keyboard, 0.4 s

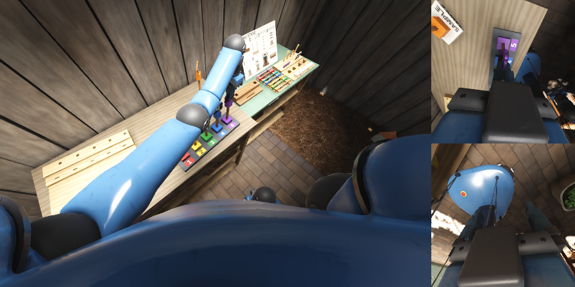R 185 794 82, 0 100 1, 99 0 14, 94. L 70 512 552, 0 100 0, 70 0 -71, 4. Base. Camera 1544, 0 88 48, 100 0 0

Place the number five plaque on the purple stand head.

L> a1 z13
